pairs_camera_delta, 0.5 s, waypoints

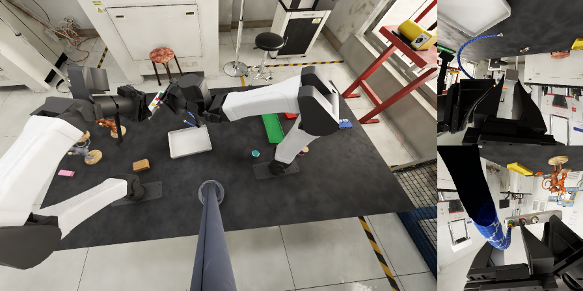R -189 -177 572, -81 -40 42, -50 85 -16, 35. L -270 -121 552, 33 -33 88, -87 -46 16, 21. Camera 625, 0 -46 -89

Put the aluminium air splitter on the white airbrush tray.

R: position x=-8 y=-3 z=-1 rotation rx=+52.8 ry=+28.2 rz=-7.6 | L: position x=+0 y=+0 z=+0 grip=-10
